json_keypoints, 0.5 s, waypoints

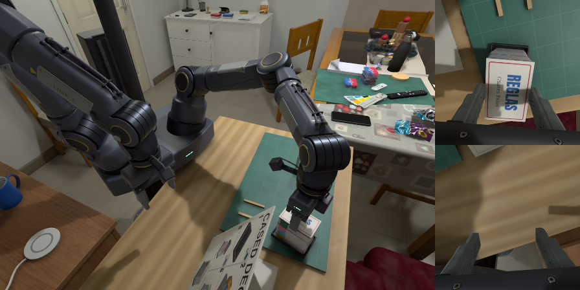R 353 -149 178, 0 0 -100, 10 -99 0, 72. L 626 86 122, 0 0 -100, -9 100 0, 57. Base. Camera 726 -254 647, -57 48 -67, 67 74 -5
{"right": {"points": [352.8, -148.4, 298.0, 347.7, -103.0, 177.8, 357.3, -194.9, 178.1]}, "left": {"points": [625.9, 86.4, 241.5, 622.6, 124.8, 121.5, 629.5, 48.2, 121.5]}, "base": [0.0, 0.0, 0.000]}

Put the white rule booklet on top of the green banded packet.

{"right": {"points": [352.7, -149.3, 298.0, 347.9, -102.9, 178.2, 357.4, -194.8, 177.8]}, "left": {"points": [625.9, 86.5, 239.5, 621.9, 132.2, 119.5, 630.2, 40.7, 119.5]}, "base": [0.4, -0.1, 0.000]}
